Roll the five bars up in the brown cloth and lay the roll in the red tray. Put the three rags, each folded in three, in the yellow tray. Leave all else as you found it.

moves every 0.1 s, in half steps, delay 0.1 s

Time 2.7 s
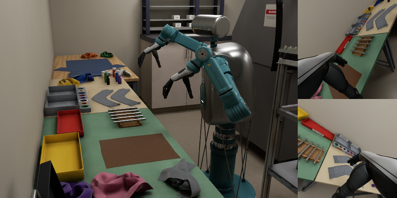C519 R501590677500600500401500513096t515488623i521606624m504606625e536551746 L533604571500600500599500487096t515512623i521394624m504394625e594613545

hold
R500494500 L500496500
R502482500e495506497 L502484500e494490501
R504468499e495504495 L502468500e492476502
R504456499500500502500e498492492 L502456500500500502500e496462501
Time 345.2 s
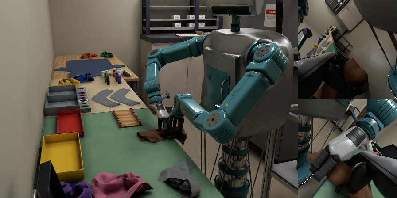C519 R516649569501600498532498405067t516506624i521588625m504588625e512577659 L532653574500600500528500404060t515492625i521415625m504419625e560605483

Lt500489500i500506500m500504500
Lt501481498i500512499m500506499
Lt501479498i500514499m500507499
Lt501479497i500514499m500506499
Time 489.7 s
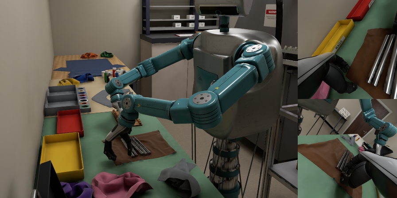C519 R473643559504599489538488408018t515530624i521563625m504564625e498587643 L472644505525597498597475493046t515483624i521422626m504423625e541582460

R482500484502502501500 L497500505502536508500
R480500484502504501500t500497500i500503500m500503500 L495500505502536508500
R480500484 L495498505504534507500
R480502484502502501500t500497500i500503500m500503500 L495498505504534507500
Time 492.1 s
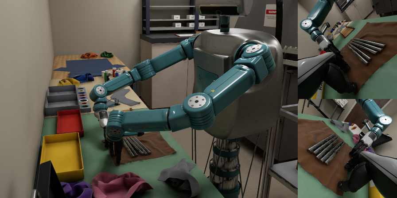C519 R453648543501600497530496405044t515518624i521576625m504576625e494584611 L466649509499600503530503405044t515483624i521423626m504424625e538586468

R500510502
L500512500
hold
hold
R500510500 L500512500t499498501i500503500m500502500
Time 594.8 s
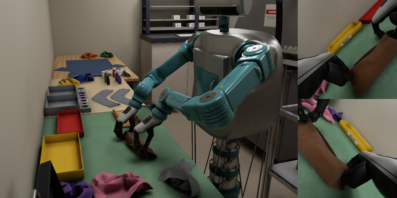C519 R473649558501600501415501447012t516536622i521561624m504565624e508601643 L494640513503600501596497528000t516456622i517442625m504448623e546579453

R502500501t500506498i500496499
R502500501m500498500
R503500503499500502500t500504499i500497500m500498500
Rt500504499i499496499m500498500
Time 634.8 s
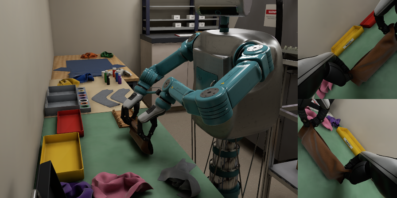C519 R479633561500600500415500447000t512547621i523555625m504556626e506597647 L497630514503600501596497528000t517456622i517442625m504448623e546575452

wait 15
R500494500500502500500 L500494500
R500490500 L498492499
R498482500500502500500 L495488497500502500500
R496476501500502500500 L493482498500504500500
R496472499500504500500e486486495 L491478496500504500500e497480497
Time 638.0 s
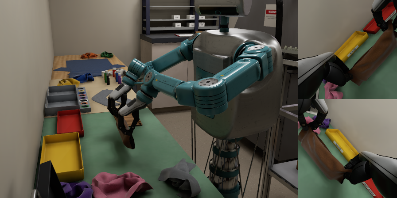C519 R464621557500600500411500455000t512547621i523555625m504556626e499591638 L479621509504600500598496520000t517456622i517442625m504448623e543568452

R465488490500504502500 L460488487
R463488490 L460488487500502500500
R463488490500502500500 L458490487500504500500
R463488490498502500500 L458490489
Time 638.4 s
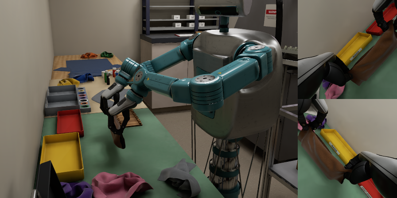C519 R456619555500600500410500456000t512547621i523555625m504556626e497589634 L470619506504600501598496519000t517456622i517442625m504448623e540566454

R465488490498504500500 L460488489500502502500
R467488491 L464488488500502502500
R473490492500502502500 L469490489500502502500
R483492496 L478492493
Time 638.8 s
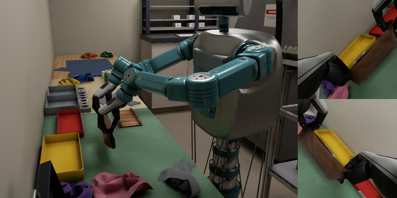C519 R448618552500600500409500458000t512547621i523555625m504556626e495587630 L461618504504600501599496517000t517456622i517442625m504448623e537565457

R489494498 L487494499
R496494499
hold
L501496498
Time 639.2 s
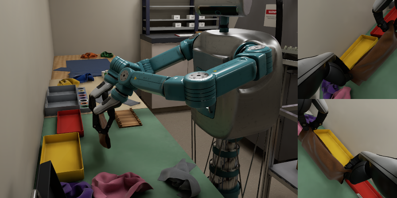C519 R445617552500600500409500459000t512547621i523555625m504556626e494586628 L457617503503600501599497516000t517456622i517442625m504448623e536565458

hold
hold
hold
hold
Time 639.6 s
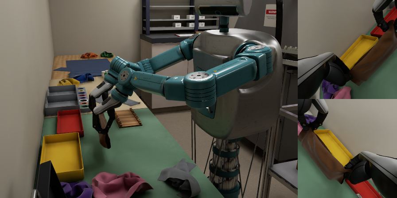C519 R445617552500600500409500459000t512547621i523555625m504556626e494586628 L457617503503600501599497516000t517456622i517442625m504448623e536565458

hold
hold
hold
hold
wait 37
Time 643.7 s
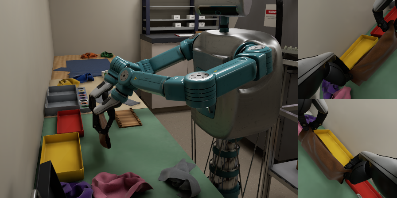C519 R445617552500600500409500459000t512547621i523555625m504556626e494586628 L457617503503600501599497516000t517456622i517442625m504448623e536565458

hold
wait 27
B500496500
B500487500
B500476500
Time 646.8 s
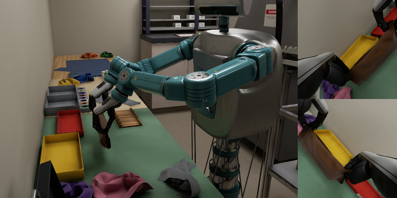C519 R445617552499600500409500459000t512547621i523555625m504556626e494586629 L457617503503600501599497516000t517456622i517442625m504448623e536565459

B501465500
B501456500
B501448500
B500442500
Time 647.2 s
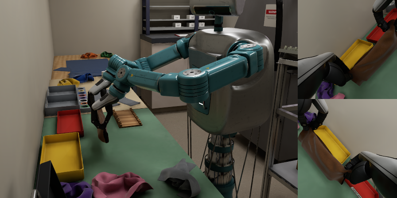C519 R441617566499600500409500459000t512547621i523555625m504556626e490586642 L453617517503600501599497516000t517456622i517442625m504448623e532565472

B500438500
B501436500
B501436500
B501439499
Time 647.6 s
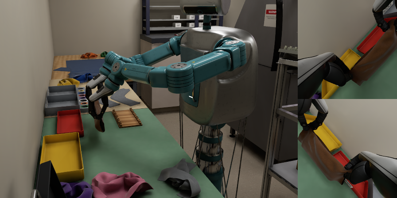C519 R433617592499600500409500459000t512547621i523555625m504556626e482586669 L445617543503600501599497516000t517456622i517442625m504448623e524565499

B501443499
L502496500500502500500 B501449500
B500457500
L501496498500500500500 B500467500
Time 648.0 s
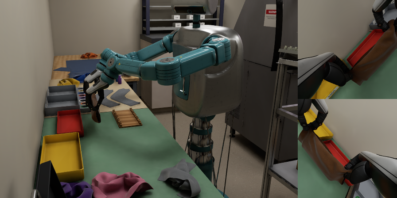C519 R425617617500600500409500459000t512547621i523555625m504556626e475586694 L438617568503600500599497515000t517456622i517442625m504448623e516565523

L503496495 B500477500
B500488500
hold
hold
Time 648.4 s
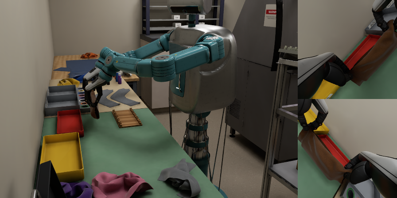C519 R422617628500600500409500459000t512547621i523555625m504556626e472586704 L435617579503600500599497515000t517456622i517442625m504448623e513565534

hold
hold
hold
hold
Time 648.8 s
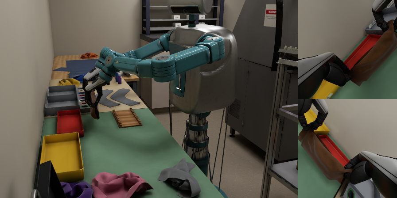C519 R422617627500600500409500459000t512547621i523555625m504556626e472586704 L435617578503600500599497515000t517456622i517442625m504448623e514565534

hold
R502498500 L502498500
hold
hold
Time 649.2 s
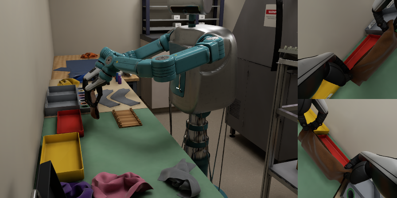C519 R422617628499600500409500459000t512547621i523555625m504556626e472586704 L435617579503600501599497515000t517456622i517442625m504448623e514565534

hold
hold
R500494502 L500494500
Re494506499 Le497504497
Re490512500 Le497510495
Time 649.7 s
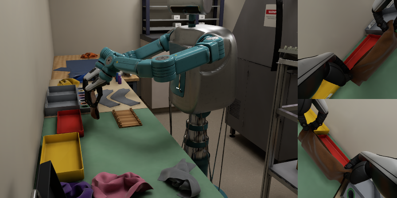C519 R422617628500600500409500459000t512547621i523555625m504556626e472586704 L435617579503600500599497515000t517456622i517442625m504448623e514565534

Re487516499 Le496512493
R500492500e487516499 L500490500e494512493
Re485518497 Le494516491
Re483522496 Le492518492
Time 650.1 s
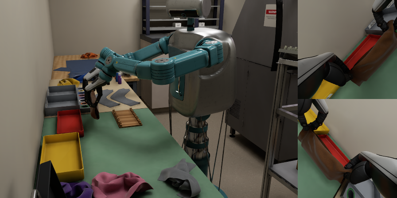C519 R422617628499600500409500459000t512547621i523555625m504556626e470590704 L435617579503600500599497515000t517456622i517442625m504448623e512568533

Re481524496 Le490522492
Re480524494 Le490522492
Re480524494 Le490522492
Re480524493 Le490522492
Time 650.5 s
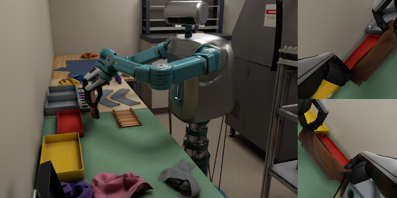C519 R422617628499600500409499459000t512547621i523555625m504556626e466595703 L435617579503600501599497515000t517456622i517442625m504448623e511573531

Re480524493 Le488522493
Re480522493 Le488520493
Re482520492 L502496500e488520495
Re484518492 Le491518496
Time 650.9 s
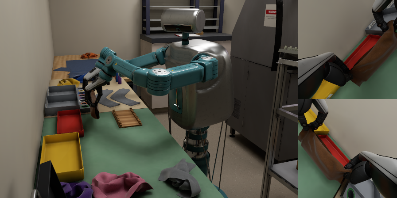C519 R422617628499600500409499459000t512547621i523555625m504556626e462601702 L435617579503600500599497515000t517456622i517442625m504448623e508578529

Re486514493 L500498500e491514496
R500498502e488512495 Le493510498
R500500502e491508498
Re495504497 L502498500
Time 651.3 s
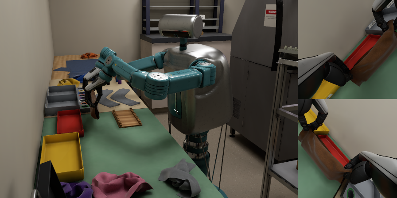C519 R422617628499600500409499459000t512547621i523555625m504556626e459604700 L435617579503600501599497515000t517456622i517442625m504448623e506581528

L502498500
hold
hold
R500498500
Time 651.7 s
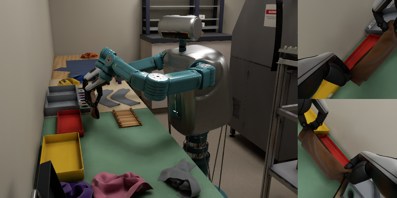C519 R422617628499600500409499459000t512547621i523555625m504556626e458605700 L435617579503600500599497515000t517456622i517442625m504448623e506582528

hold
hold
hold
hold
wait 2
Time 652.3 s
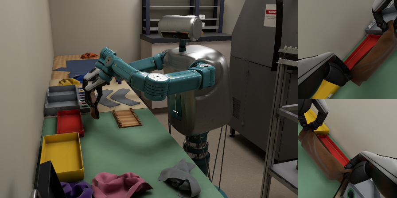C519 R422617628499600500409500459000t512547621i523555625m504556626e458605700 L435617579503600500599497515000t517456622i517442625m504448623e506582528

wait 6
R498496500 L498496499
R491496498 L493496498
R482496494 L482498494
R473498490 L471498491
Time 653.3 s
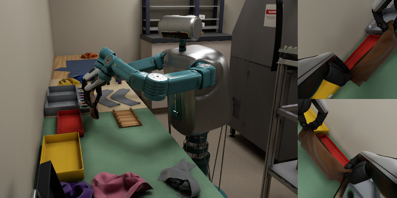C519 R421617627500600500409500459000t512547621i523555625m504556626e458605700 L434617578503600501599497515000t517456622i517442625m504448623e506582528

R464498488 L464498486
R460498487 L461498485
R457498486 L459500485
R459498485 L459500485
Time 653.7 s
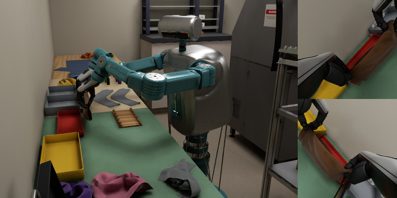C519 R413618624500600500409500459000t512547621i523555625m504556626e457603696 L425618575504600501599496515000t517456622i517442625m504448623e503582531

R460498487 L459498485
R460498487 L460498487
R460500487 L462500487
R464502488 L464502488
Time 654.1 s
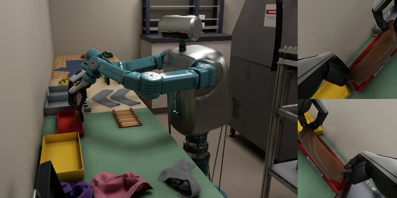C519 R404618621500600500409500459000t512547621i523555625m504556626e457601691 L416619572504600501599496515000t517456622i517442625m504448623e500583536

R473508490 L473508490
R482514492 L482514494
R489520496 L491520496
R496524499 L496524499
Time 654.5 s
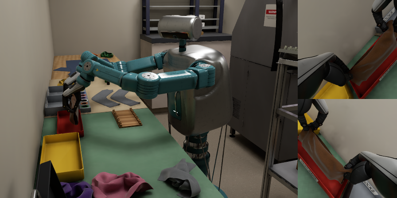C519 R398622619500600500409500459000t512547621i523555625m504556626e457600687 L411622570504600501599496515000t517456622i517442625m504448623e498584540

R500528500 L500528498
R500528502 L502528500e503510495
R500526500 L500526500e501508498
R500524500 L500522500e502510500
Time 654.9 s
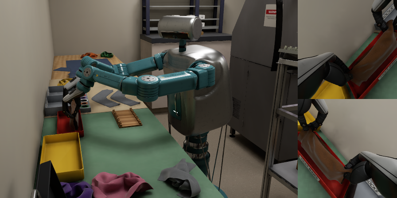C519 R398628619500600500409500459000t512547621i523555625m504556626e457603688 L410628570503600500599497515000t517456622i517442625m504448623e498587540

R500520500 L500520500e500510500
R500516500 L500516498e500508500
R498514500 L500514498e502506500
R498508500 L500512500
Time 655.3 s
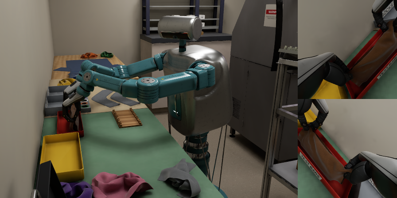C519 R397633619500600500409500459000t512547621i523555625m504556626e458606688 L410633570503600501599497515000t517456622i517442625m504448623e498589540

R500504500 L500510500
R500502500 L500506500
hold
hold
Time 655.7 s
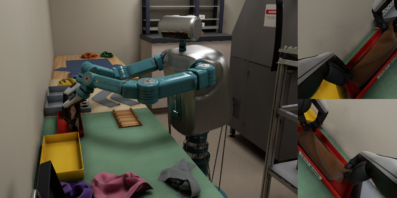C519 R397635619499600500409500459000t512547621i523555625m504556626e459607688 L410635570503600501599497515000t517456622i517442625m504448623e498590540

hold
hold
hold
hold
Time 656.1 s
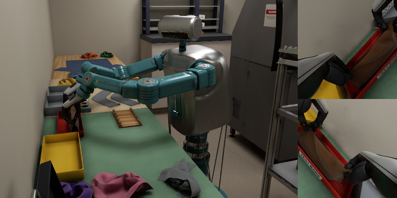C519 R397635619499600500409500459000t512547621i523555625m504556626e459607688 L410635570503600501599497515000t517456622i517442625m504448623e498590540

hold
hold
hold
hold
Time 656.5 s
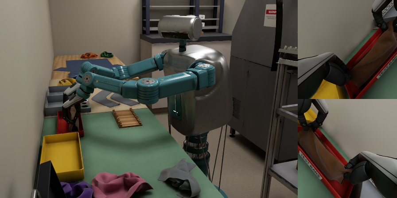C519 R397635619499600500409500459000t512547621i523555625m504556626e459607688 L410635570503600501599497515000t517456622i517442625m504448623e498590540

hold
hold
hold
hold
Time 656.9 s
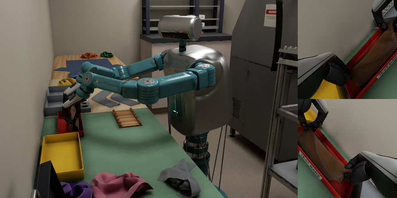C519 R397635619499600500409500459000t512547621i523555625m504556626e459607688 L410635570503600501599497515000t517456622i517442625m504448623e498590540

hold
hold
hold
hold
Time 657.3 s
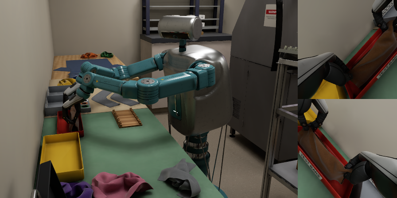C519 R397635619499600500409500459000t512547621i523555625m504556626e459607688 L410635570503600501599497515000t517456622i517442625m504448623e498590540

hold
hold
hold
hold
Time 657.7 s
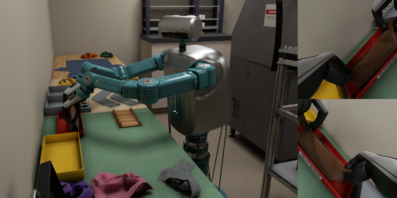C519 R397635619499600500409500459000t512547621i523555625m504556626e459607688 L410635570503600501599497515000t517456622i517442625m504448623e498590540

hold
hold
hold
hold
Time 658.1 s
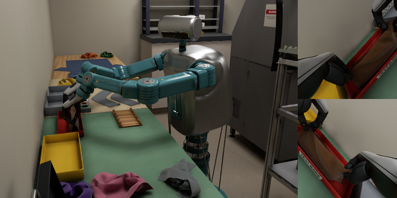C519 R397635619499600500409500459000t512547621i523555625m504556626e459607688 L410635570503600501599497515000t517456622i517442625m504448623e498590540

hold
hold
hold
hold
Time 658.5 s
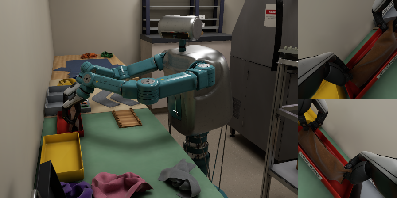C519 R397635619500600500409500459000t512547621i523555625m504556626e459607688 L410635570503600501599497515000t517456622i517442625m504448623e498590540

hold
hold
hold
hold
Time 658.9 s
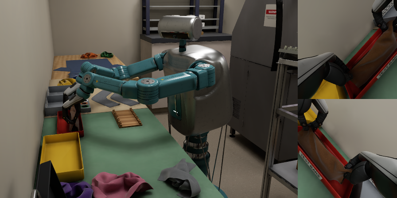C519 R397635619499600500409500459000t512547621i523555625m504556626e459607688 L410635570503600501599497515000t517456622i517442625m504448623e498590540

hold
hold
hold
hold
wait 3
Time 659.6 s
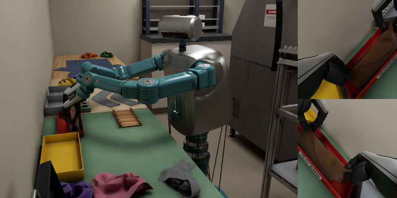C519 R397635619499600500409500459000t512547621i523555625m504556626e459607688 L410635570503600501599497515000t517456622i517442625m504448623e498590540

hold
hold
hold
hold
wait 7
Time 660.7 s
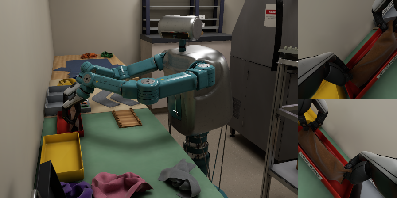C519 R397635619499600500409500459000t512547621i523555625m504556626e459607688 L410635570503600501599497515000t517456622i517442625m504448623e498590540

hold
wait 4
R500498500 L500500500
R498500500501500498500 L498502499500500498500
R494502499503500495500 L493506498501500496500
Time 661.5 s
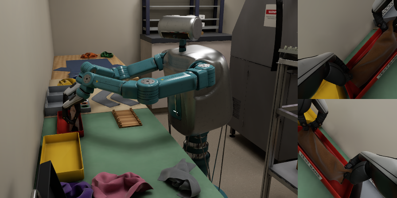C519 R397635619500600500409500459000t512547621i523555625m504556626e459607688 L410635570503600500599497515000t517456622i517442625m504448623e498590540

R489506496502500493500 L489508498501500496500
R486510495502500493500 L487512497501500494500
R485512495504500493500 L485512497500500492500
R486514495504500493500 L485514497501500494500
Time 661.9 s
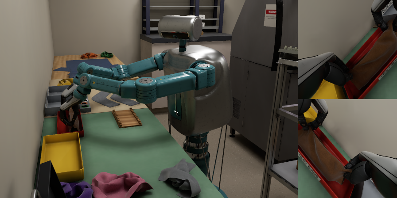C519 R395637618505600503409505459000t512547621i523555625m504556626e458605684 L407637569508600501598492515000t517456622i517442625m504448623e496590544

R489516496502500493500 L487514497501500494500
R489516496502500493500 L488516495501500494500
R489516496502500493500 L489516496501500496500
R489518496 L489518496501500496500
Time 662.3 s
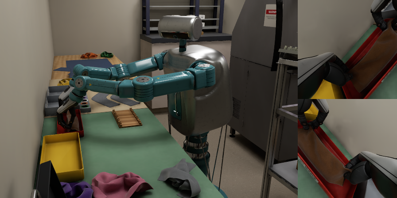C519 R392641618510599505410511459000t512547621i523555625m504557626e459602678 L405641569513599502598487515000t517456622i517442625m504448623e493590551

R491518498501500498500 L489518496501500496500
R496510501501500498500
L498504500
R500500500
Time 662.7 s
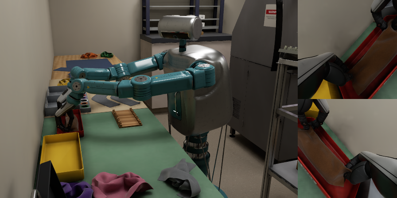C519 R391643617513599506410514459000t512547621i523555625m504557626e459600674 L403644568515599503598484515000t517456622i517442625m504448623e491591556

L500500500
hold
hold
hold
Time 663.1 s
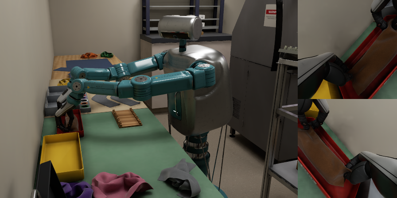C519 R391643617512599506410514459000t512547621i523555625m504557626e459600674 L403644568515599502598485515000t517456622i517442625m504448623e491591556

hold
hold
hold
hold
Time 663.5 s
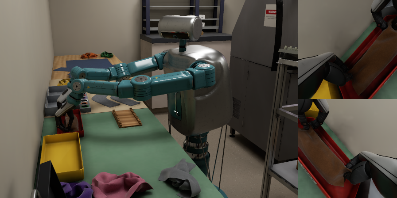C519 R391643617512599506410514459000t512547621i523555625m504557626e459600674 L403644568515599502598485515000t517456622i517442625m504448623e491591556

hold
hold
hold
hold
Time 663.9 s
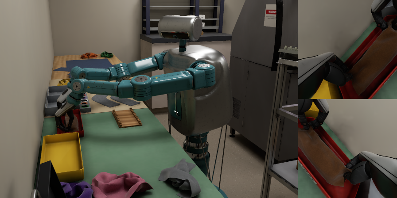C519 R391643617512599506410514459000t512547621i523555625m504557626e459600674 L403644568515599502598485515000t517456622i517442625m504448623e491591556

hold
hold
hold
hold
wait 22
